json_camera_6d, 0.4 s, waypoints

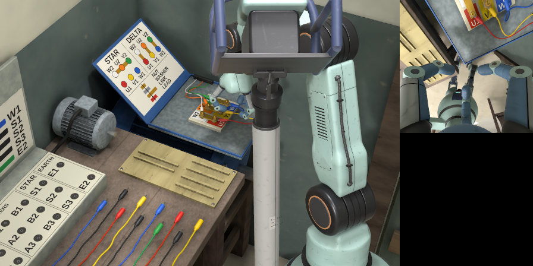R 98 -64 1848, -2 73 68, 100 -4 8, 46, tips 0 -31 133, 27 16 132, -27 15 132. Base. Camera 1344, 2 -74 -67
{"arm": {"position": [0.098, -0.064, 1.848], "rotation": [-0.087, -0.683, 0.726, 0.996, -0.044, 0.079], "gripper": 0.046, "thumb": [0.000, -0.031, 0.133], "index": [0.027, 0.016, 0.132], "middle": [-0.027, 0.015, 0.132]}, "base": [0.000, 0.000, 0.000]}

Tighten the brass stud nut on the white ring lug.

{"arm": {"position": [0.109, -0.057, 1.833], "rotation": [-0.087, -0.677, 0.731, 0.996, -0.046, 0.076], "gripper": 0.047, "thumb": [0.000, -0.031, 0.133], "index": [0.027, 0.016, 0.133], "middle": [-0.027, 0.015, 0.132]}, "base": [0.000, 0.000, 0.000]}
